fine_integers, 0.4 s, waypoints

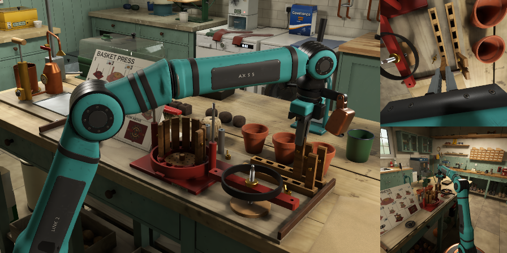R 801 -190 169, -2 6 -100, 93 36 0, 11. Camera 15 -969 660, 45 80 -39, 87 -49 0
80146,-19049,16897,-17511,-25424,-640,1068

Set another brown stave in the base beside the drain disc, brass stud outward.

73883,-18519,23648,-18264,-24871,-659,0
